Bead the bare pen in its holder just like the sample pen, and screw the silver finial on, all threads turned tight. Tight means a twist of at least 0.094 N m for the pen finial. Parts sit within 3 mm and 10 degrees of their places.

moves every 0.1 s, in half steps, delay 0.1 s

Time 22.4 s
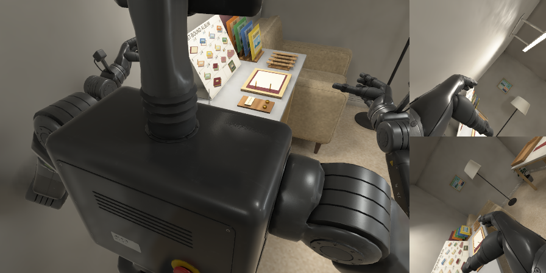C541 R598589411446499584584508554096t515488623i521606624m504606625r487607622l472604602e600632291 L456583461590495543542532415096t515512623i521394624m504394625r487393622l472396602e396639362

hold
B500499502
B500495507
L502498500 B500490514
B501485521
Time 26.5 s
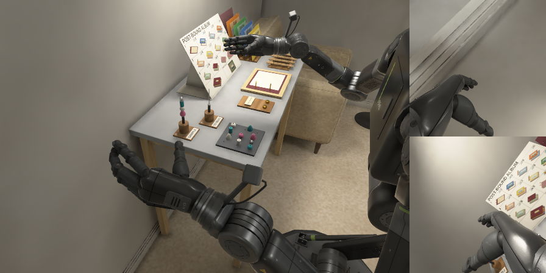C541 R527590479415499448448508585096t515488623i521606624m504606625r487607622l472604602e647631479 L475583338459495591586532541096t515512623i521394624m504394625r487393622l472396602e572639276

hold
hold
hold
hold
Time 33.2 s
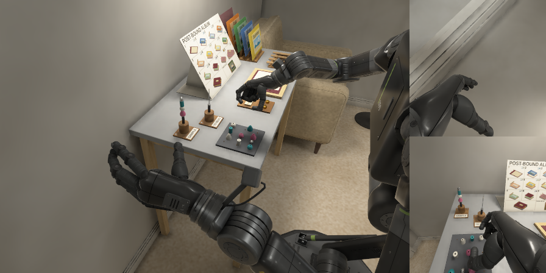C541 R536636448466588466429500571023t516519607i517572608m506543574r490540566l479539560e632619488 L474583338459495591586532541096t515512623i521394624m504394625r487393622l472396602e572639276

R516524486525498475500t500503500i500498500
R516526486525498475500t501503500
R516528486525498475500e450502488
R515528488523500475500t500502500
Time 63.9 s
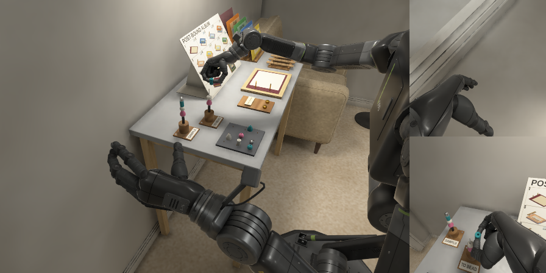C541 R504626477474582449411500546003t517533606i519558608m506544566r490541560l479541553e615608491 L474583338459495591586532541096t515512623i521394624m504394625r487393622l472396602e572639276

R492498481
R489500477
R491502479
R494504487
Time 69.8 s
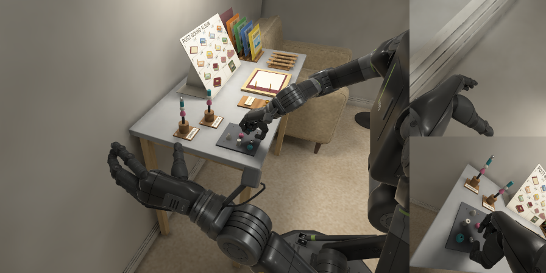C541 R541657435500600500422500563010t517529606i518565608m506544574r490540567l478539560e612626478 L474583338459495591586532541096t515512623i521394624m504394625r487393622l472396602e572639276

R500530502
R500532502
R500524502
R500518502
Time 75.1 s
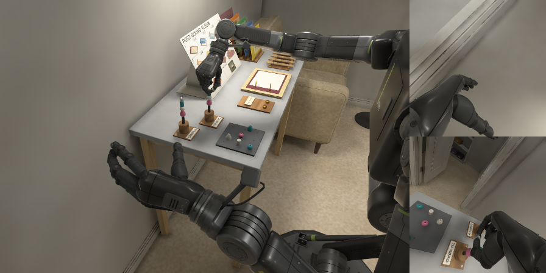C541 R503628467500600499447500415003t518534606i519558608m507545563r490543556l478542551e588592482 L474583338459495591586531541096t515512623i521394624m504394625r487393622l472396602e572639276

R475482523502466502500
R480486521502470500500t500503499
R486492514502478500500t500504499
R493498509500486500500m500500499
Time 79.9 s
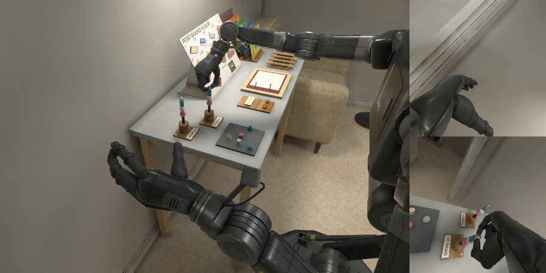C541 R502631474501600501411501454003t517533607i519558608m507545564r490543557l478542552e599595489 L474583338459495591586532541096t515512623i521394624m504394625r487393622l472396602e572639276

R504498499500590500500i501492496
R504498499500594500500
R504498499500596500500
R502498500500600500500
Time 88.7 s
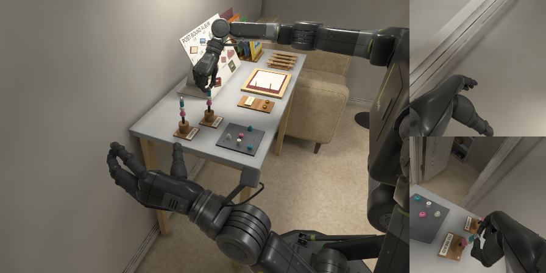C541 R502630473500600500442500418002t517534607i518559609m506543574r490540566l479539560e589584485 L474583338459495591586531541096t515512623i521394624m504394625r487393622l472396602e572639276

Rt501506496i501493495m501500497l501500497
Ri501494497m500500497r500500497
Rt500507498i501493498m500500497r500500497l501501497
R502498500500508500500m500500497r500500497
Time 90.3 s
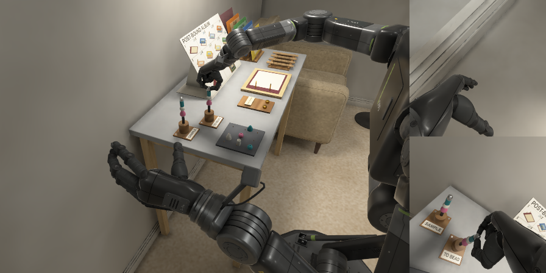C541 R502631474499600499424500565002t517534606i518558608m506545563r490542556l478542551e593578489 L474583338459495591586532541096t515512623i521394624m504394625r487393622l472396602e572639276

R504498498502606498500
R504498498500606498500e422502429
R504498498500606498500
R504498498500602498500
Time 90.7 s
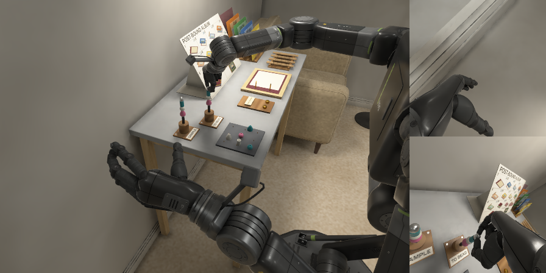C541 R502631474499600500493500600002t517535606i518558608m506545563r490542556l478542551e577580474 L474583338459495591586531541096t515512623i521394624m504394625r487393622l472396602e572639276

R503498496500590498500
R503498496500582498500t502506497
R506498497500560498500t501503499i501497499
R506498499500530498500t500499500i500501500
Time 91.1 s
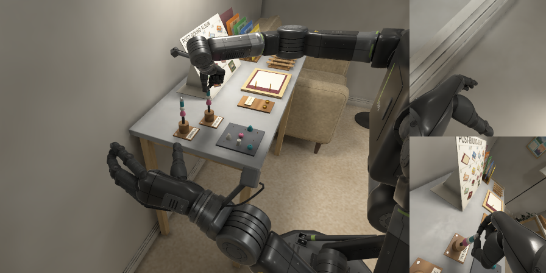C541 R502631473499600500555500583002t517534606i518558608m506545563r490542556l478542551e566581457 L474583338459495591586531541096t515512623i521394624m504394625r487393622l472396602e572639276

R504498501500486498500
R502498502500444500500t500498500i500502500e534498562
R504500503498420500500t500497500i500502500
R504498503498408500500t500497500i500503500
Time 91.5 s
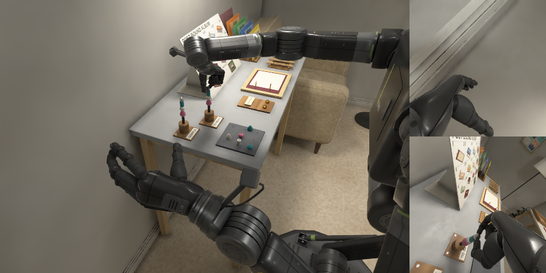C541 R502631473500600501537500593005t517532606i518560609m506545563r490542556l478542551e572580467 L474583338459495591586531541096t515512623i521394624m504394625r487393622l472396602e572639276

R502498502500400500500m500499502r500499501l500499501
R502498502500396500500t501500500i499502499m500499505r500497503l500499504e572488577
R502498502498396500500m500498507r500499506l500499503
R502498502498396500500m500499507r500499505l501498503
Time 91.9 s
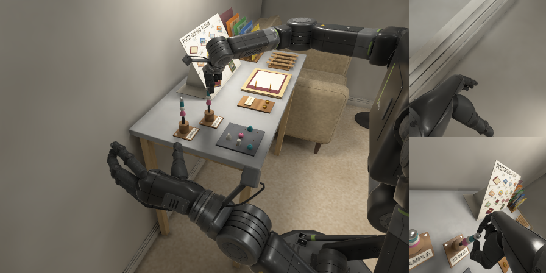C541 R502631473500600501463500593008t517530606i518563608m506544566r490540559l478540554e586579484 L474583338459495591586532541096t515512623i521394624m504394625r487393622l472396602e572639276

R500500502498396500500m500500506l501498503e573500553
R500498502498398500500r500500502l501499503
R500496502498400502500r500500502e550490532
R498498502498410502500i500499500r500500502l500500502
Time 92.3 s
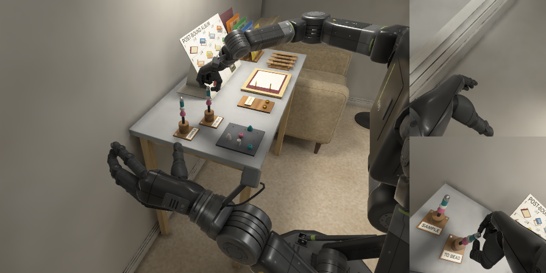C541 R503631473501600501408501540008t518531606i518564608m506543573r490540563l479539557e600578493 L474583338459495591586532541096t515512623i521394624m504394625r487393622l472396602e572639276

R498496502498418502500m500500501r500500502
R498498500496424501500
R498498502498424500500
R498498500498422500500
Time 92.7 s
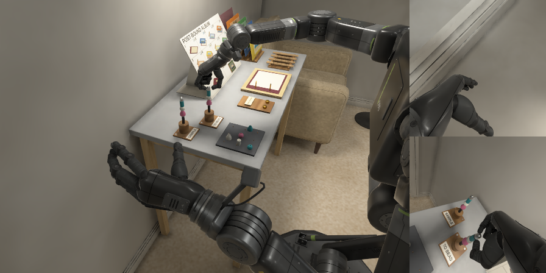C541 R502631474501600500402501480008t518531606i518563608m506543574r490540565l479539559e601580494 L474583338459495591586532541096t515512623i521394624m504394625r487393622l472396602e572639276

R498498500500420500500
R500498498500414502500
R502498498498428502500t500505500i501495500
R502498498498456500500
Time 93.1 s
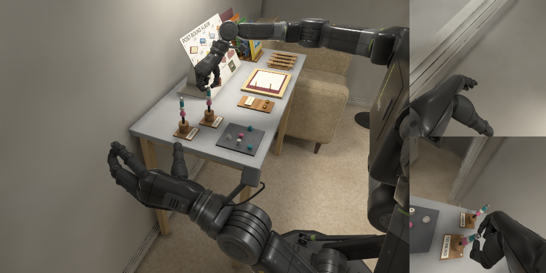C541 R502631473500600500431500427007t518531606i518563608m506543574r490540566l479539559e591584487 L474583338459495591586532541096t515512623i521394624m504394625r487393622l472396602e572639276

R502498500500480500500i501495500
Rt500498499i500499499
Rt500501498i500496497m500500498r500500499l500501499
Rt501505497i501494496m500500497r500500497l501501498
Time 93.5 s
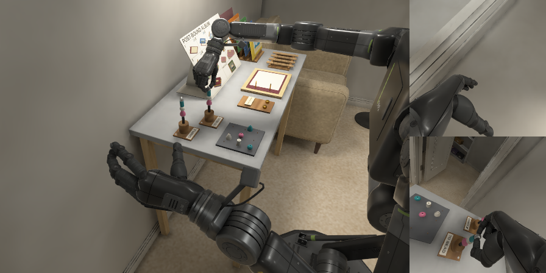C541 R502630473500600499442499418004t518533606i518559608m506543574r490540566l479539559e589584485 L474583338459495591586532541096t515512623i521394624m504394625r487393622l472396602e572639276

Rt501507497i501494497m500500497l501501497
Rt500507497i501494497m500500497r500500497
R502498500502516500500m500500497r500500497l500500498
R502498502502552500500i501493497m500500497r500500497l500500498
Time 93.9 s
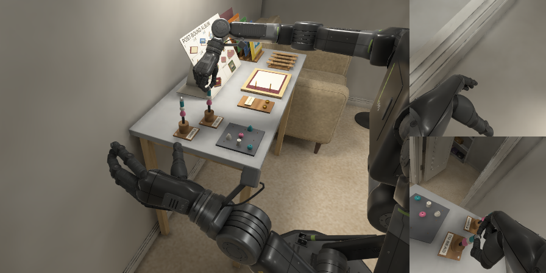C541 R501631473500600500441500419002t518534605i518558607m506543570r490540562l479540556e590584486 L474583338459495591586531541096t515512623i521394624m504394625r487393622l472396602e572639276

R504498503500580500500m500500497r500500497l500500498
R506498501498584502500e555480537
R504498501500578502500t501507497m500500497r500501497l500501498
R504498499500578500500
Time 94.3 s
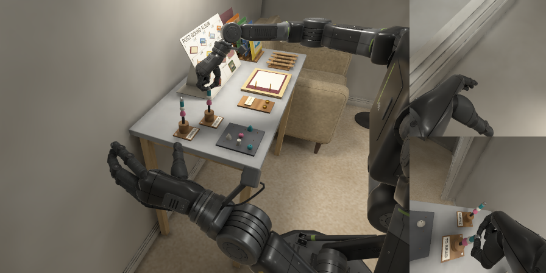C541 R502631474500600500407500463002t517534606i518558607m507543567r490540559l479540554e601581493 L474583338459495591586532541096t515512623i521394624m504394625r487393622l472396602e572639276

R502498500498578500500m500500497l500501498e507492505
R502498500498580500500
R502498500500588500500m500501498r499501499l500501499
R502498500500596500500
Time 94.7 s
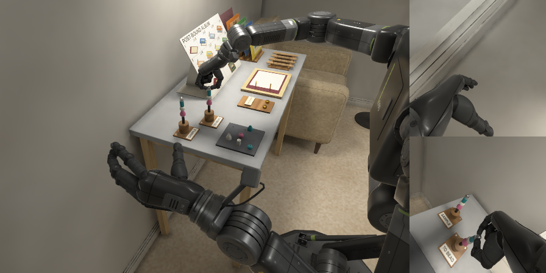C541 R502631474500600500402500521002t517534606i518558607m507544563r490541557l478541551e600579493 L474583338459495591586532541096t515512623i521394624m504394625r487393622l472396602e572639276

R502498500500602500500
R502498500502602498500m500501500r500502499e434496456
R502498500502604498500
R504498499502606498500
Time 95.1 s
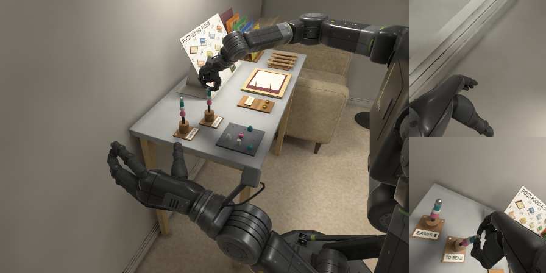C541 R502631474500600500443500582002t517534606i518558608m507545563r490542556l478542551e588579485 L474583338459495591586532541096t515512623i521394624m504394625r487393622l472396602e572639276

R504498498500608498500e426506427
R504498498500606498500
R504498498500598498500
R503498496500588498500
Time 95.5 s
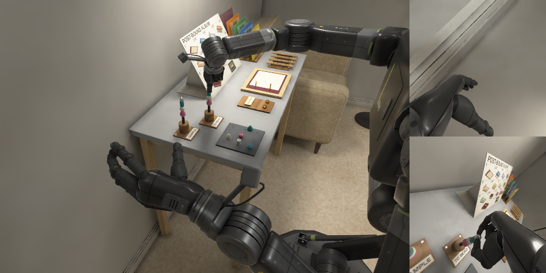C541 R502631473499600500518500598002t517534606i518558608m507545563r490543556l478542551e573581468 L474583338459495591586531541096t515512623i521394624m504394625r487393622l472396602e572639276

R504498498500576498500t501505498i501495498
R504498498500552500500t500501499i500498499
R504498499500516500500t500499500i500501500
R502498502500470500500t500498500i500501500e516496534
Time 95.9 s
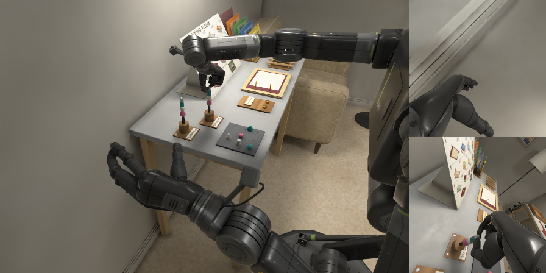C541 R503630473500600500560500580003t517534606i518559608m507545563r490543556l478542551e566581456 L474583338459495591586531541096t515512623i521394624m504394625r487393622l472396602e572639276

R502498502500436500500t500497501i500502500
R504498503500418500500t500497501i500502500
R504498503498404500500t500498500
R502498502498398500500t500500499i499502500m500499505r500499502l500499501e567490580
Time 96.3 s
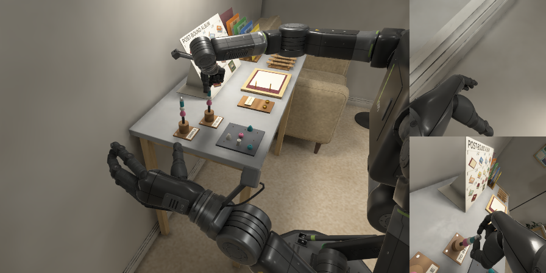C541 R502631473500600500515500599008t517531607i518561608m507545563r490543556l478542551e576581473 L474583338459495591586532541096t515512623i521394624m504394625r487393622l472396602e572639276

R502498502500396500500m500499506r500498506l501498505
R502498502500398500500t500501500i500501500m500500506r500499505l500499504
R502500502498396500500m500500506r500497504l501498504e574494559
R500498502498396500500m500499505r500498504l501498503
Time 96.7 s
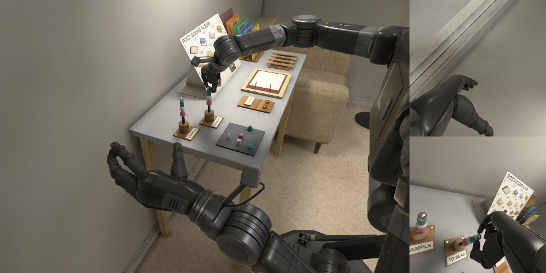C541 R503631473501600501441500581008t517531606i518563608m507544569r490541561l478540555e592579488 L474583338459495591586532541096t515512623i521394624m504394625r487393622l472396602e572639276

R500498502498398500500l501499503
R498498502498402502500m500500502e546492528
R499496504496412502500r500501502
R498496502496420502500l500500501
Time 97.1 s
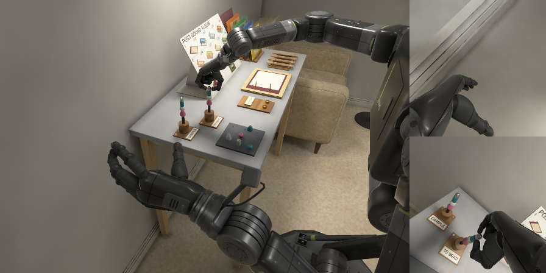C541 R502631474501600501402501519007t517531606i518563608m507544574r490539564l479539558e602578494 L474583338459495591586532541096t515512623i521394624m504394625r487393622l472396602e572639276

R498498500498424502500
R498498502498426500500
R498496500500422500500
R498498498500418502500
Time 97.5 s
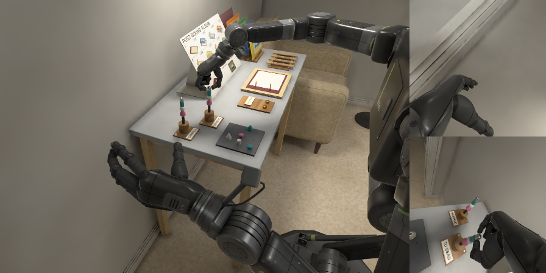C541 R502631474501600500408501462007t517531606i518563608m507544574r490540566l479539559e599582492 L474583338459495591586532541096t515512623i521394624m504394625r487393622l472396602e572639276

R500498498500416502500t500501500i500498499
R502500498498434500500t500505500i500495500
R502498498500464500500
R502498502502484500500i501495500
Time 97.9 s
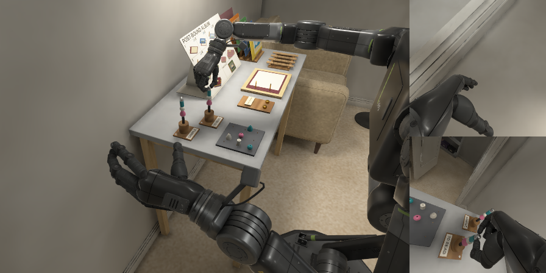C541 R502631473500600499439499421003t517534606i518560608m507544574r490540566l479539559e589584485 L474583338459495591586531541096t515512623i521394624m504394625r487393622l472396602e572639276

Rt500499499i500498498
R502498500500500500500t501502498i501495497m500500498r500500498l500501499
R502498500t501506496i501493496m500500497r500500497l501500497
Ri501494497m500500497r500500497l501501497
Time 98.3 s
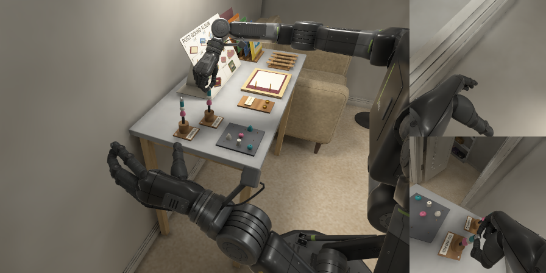C541 R502631473500600500442500418003t518533606i518558607m507544573r490540565l479539558e589584485 L474583338459495591586532541096t515512623i521394624m504394625r487393622l472396602e572639276

R502498500500502500500t500508497i501493497m500500497r500500497
R502498502500532500500m500500497r500500497l501500498
R502498504500568500500m500500497r500500497l500500498
R506498503500582500500t501507497m500500497r500500497l500500498
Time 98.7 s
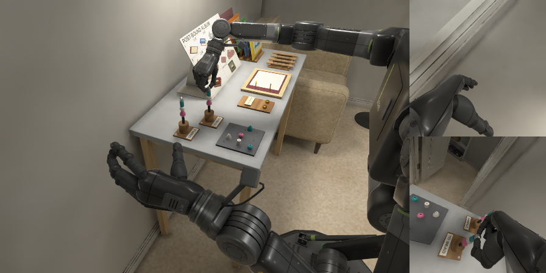C541 R501631473501600500430501429002t517535606i518559608m507544569r490540561l479539555e594584489 L474583338459495591586531541096t515512623i521394624m504394625r487393622l472396602e572639276

R506498501500582502500e548480532
R504498499500578502500m500500497r500501498l500501498
R502498500500578500500
R502498500500580500500m500500497r500501498l500501498
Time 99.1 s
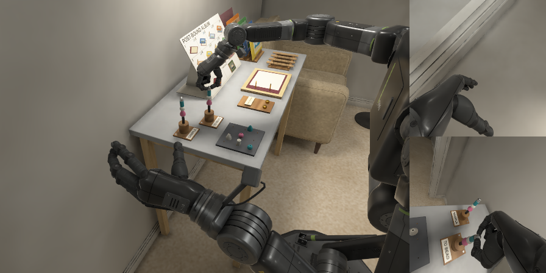C541 R502631474500600500402500482002t517534606i518559608m507544565r490541558l479540553e602580494 L474583338459495591586532541096t515512623i521394624m504394625r487393622l472396602e572639276

R502498500500582500500
R504498499500590500500
R504498499500598500500m500501499r499501499l500501499
R502498500500602500500
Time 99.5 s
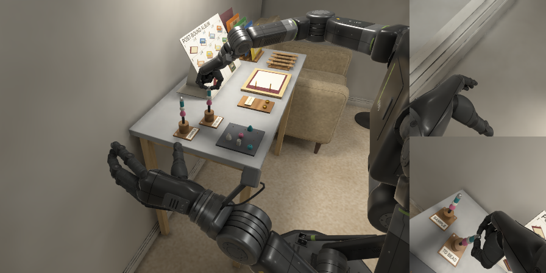C541 R502631474500600500411500545002t517535606i518559608m507544563r490541557l478541551e597579491 L474583338459495591586532541096t515512623i521394624m504394625r487393622l472396602e572639276

R502498500500604500500
R502498498500606498500e422502439
R502498498500606498500
R504498498500606498500
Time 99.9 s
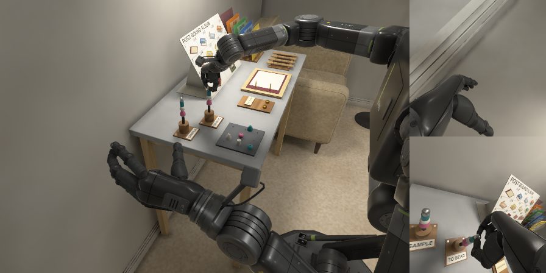C541 R502631474499600500468500595002t517534606i518558608m507545563r490542556l478542551e582580480 L474583338459495591586531541096t515512623i521394624m504394625r487393622l472396602e572639276

R504498498500604498500
R504498498499594496500e435500414
R503498496500584498500
R504498498500566498500t501504499i501496498r500501500
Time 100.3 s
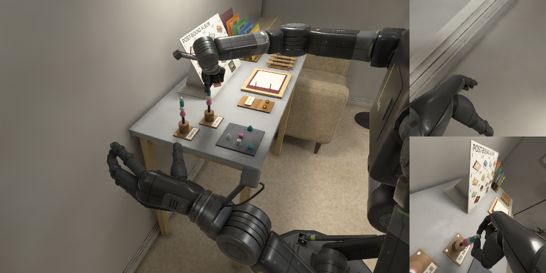C541 R502631473499600500540500592002t517534606i518559608m507545563r490542556l478542551e569581462 L474583338459495591586531541096t515512623i521394624m504394625r487393622l472396602e572639276

R504498498500540498500t500499500i500499500r500500499
R504498499500500500500i500501500r500499500
R504498501500454500500t500498500i500502500r500499500
R504498503498426500500t500498500i500502499
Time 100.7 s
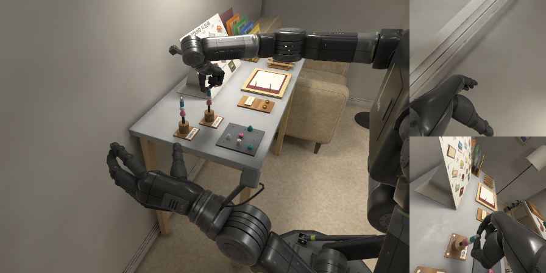C541 R502630473500600501554500584004t517533606i518560609m507545563r490541556l478542550e569581461 L474583338459495591586531541096t515512623i521394624m504394625r487393622l472396602e572639276

R504498503498412500500t500497501i500502500r500501500e553494582
R502500504500402500500t500498500i499503500m500500501r500500501l500500501
R502500502500398500500t500500499m500499505r500499504l501498503
R502498500498398500500t501501499m500499506r500499507l501498505e569490570
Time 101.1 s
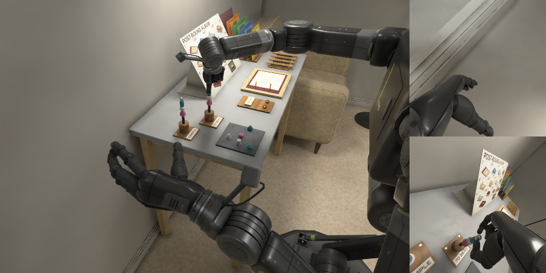C541 R502631473500600500488500599008t517530607i518563608m507545563r490541556l478542551e581580479 L474583338459495591586532541096t515512623i521394624m504394625r487393622l472396602e572639276

R502496502498396500500i500500499m500500506r500499506l501497504
R502496502498396500500m500500506l500499505
R500500502498396500500t500500501m499500505r500500502e568498546
R498498502498398500500r500500502l500501503
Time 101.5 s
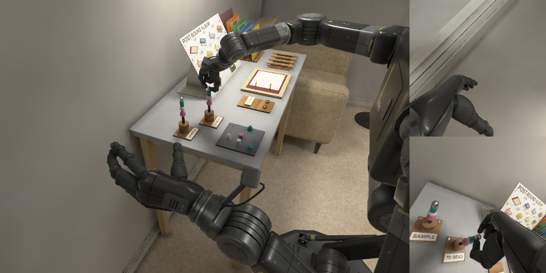C541 R503631473501600500421501561007t518531606i518563608m507544572r490540563l479539557e596579491 L474583338459495591586532541096t515512623i521394624m504394625r487393622l472396602e572639276

R498496502498408502500m500500502r500500502e539492523
R498498502498416502500r500500502
R498496502498422502500
R498496502498424500500
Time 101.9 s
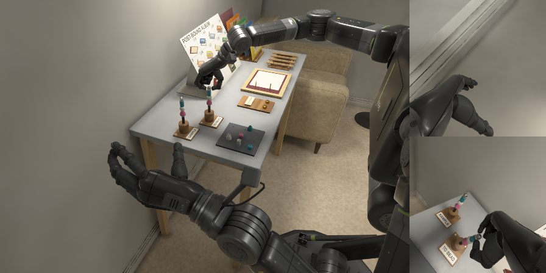C541 R502631473501600501400501498007t518531607i518564608m506544574r490540566l478540559e602579494 L474583338459495591586532541096t515512623i521394624m504394625r487393622l472396602e572639276

R500498500498424500500
R500498498498420500500
R498500500498418500500
R500498498498422502500t500503499i501497500l500499500
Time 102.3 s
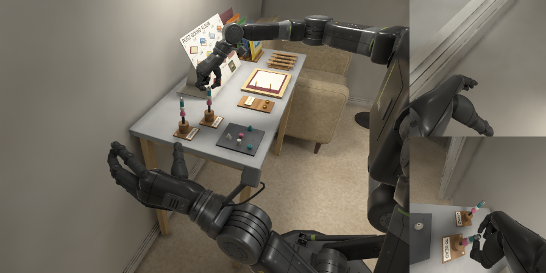C541 R502630474501600500418501442007t518531607i518564608m506544574r490540566l478540559e595584489 L474583338459495591586532541096t515512623i521394624m504394625r487393622l472396602e572639276

R502498498500446502500t500505499i501495500
R502498500500472500500t500504500
Rt500501500i500498500
Rt500500499i500498499m500500499r500500499
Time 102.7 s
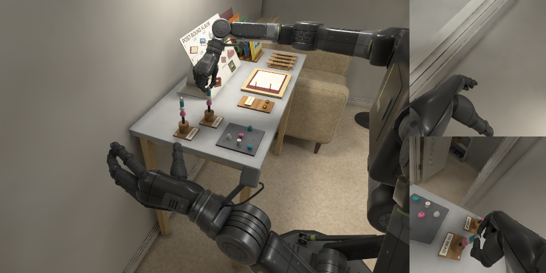C541 R501631473500600499442499418003t518534607i518560608m506544574r490540566l478539559e589584485 L474583338459495591586531541096t515512623i521394624m504394625r487393622l472396602e572639276

R502498500t500503497i500495497m500500497r500500497l501501498
Rt500506496i501493496l501501497
Rt501506497i501494497m500500497r500500497
Rt501507497i501493497m500500497r500500497l501500498
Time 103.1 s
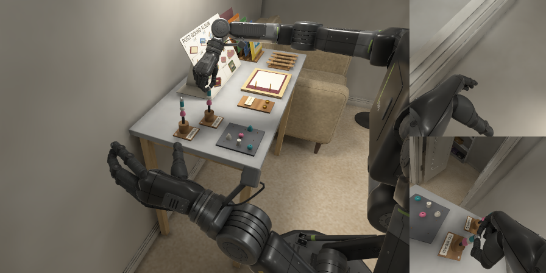C541 R501631473500600499442500419002t518534605i518559607m507544571r490540563l479540557e588584485 L474583338459495591586532541096t515512623i521394624m504394625r487393622l472396602e572639276

R502498502502524500500m500500497r500500497l501500498
R502498504502560500500m500500497r500500497l500500498
R506498503500580502500m500500497r500500497l500500498
R506498501500582502500e551482534
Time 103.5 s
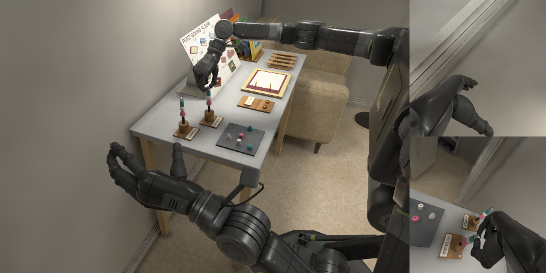C541 R501631474501600501421501439002t518534606i518559607m507544568r490540560l479540554e597584491 L474583338459495591586531541096t515512623i521394624m504394625r487393622l472396602e572639276

R504498501500578500500m500500497r500501498l500501498
R502498500498578500500
R502498500498580500500
R502498500500584500500m500501498r500501499l500501499
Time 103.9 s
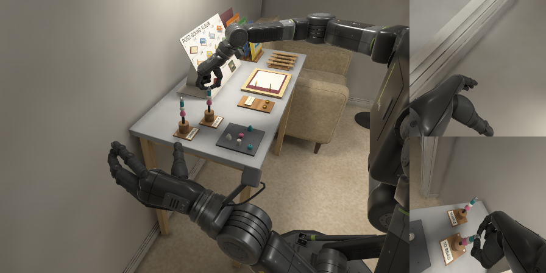C541 R502631474500600500400500493002t518534606i518559607m507544564r490541558l479541552e602579494 L474583338459495591586532541096t515512623i521394624m504394625r487393622l472396602e572639276

R504498499500590500500
R502498500500596500500
R502498500502602500500r499501499
R502498500502604500500
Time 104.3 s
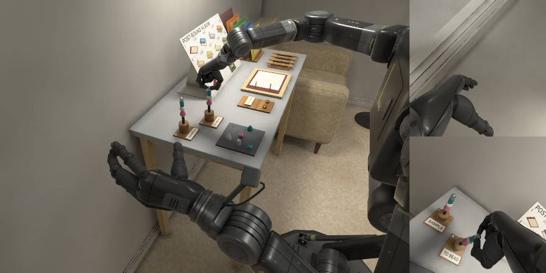C541 R502631474500600499418500558002t518534606i518559608m507545563r490542557l478541552e594579490 L474583338459495591586532541096t515512623i521394624m504394625r487393622l472396602e572639276

R502498498500606500500
R502498498500604498500e423502433
R504498498500606498500
R504498498500606498500
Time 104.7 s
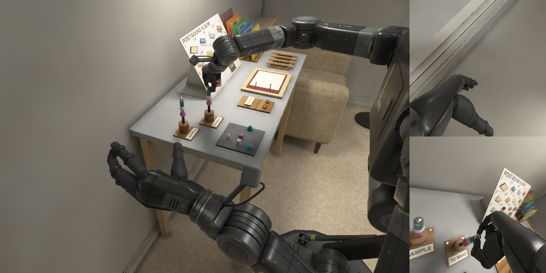C541 R502630473499600500483500599002t517534606i518559608m507545563r490542556l478542552e579580476 L474583338459495591586532541096t515512623i521394624m504394625r487393622l472396602e572639276

R504498498500596498500
R503498496500588498500
R504498498500572498500t501504499i501495498
R504498498500544498500t500501500i500499500
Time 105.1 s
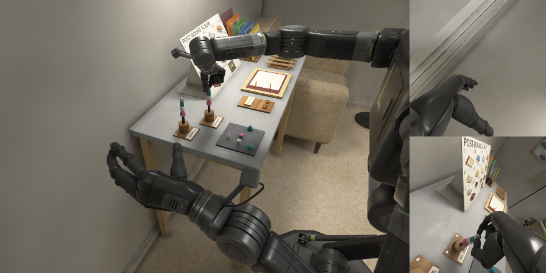C541 R502630473499600501550500586002t517535606i518559608m507545563r490542556l478542552e567581459 L474583338459495591586531541096t515512623i521394624m504394625r487393622l472396602e572639276

R504498499498508498500t500499500i500501500
R504498501498464500500t500498500i500502500e520498544
R504500503500432500500t500497500i500502499
R504500503500414500500
